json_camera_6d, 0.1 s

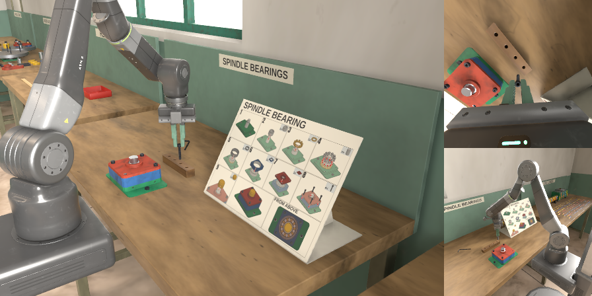R -136 -17 1301, 2 93 37, 100 -2 -1, 12. Base. Camera 576, -2 -93 -37
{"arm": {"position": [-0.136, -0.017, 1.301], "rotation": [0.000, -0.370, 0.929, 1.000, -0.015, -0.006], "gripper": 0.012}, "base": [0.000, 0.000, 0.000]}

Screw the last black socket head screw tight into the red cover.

{"arm": {"position": [-0.162, -0.023, 1.283], "rotation": [-0.422, -0.326, 0.846, 0.907, -0.166, 0.388], "gripper": 0.000}, "base": [0.000, 0.000, 0.000]}
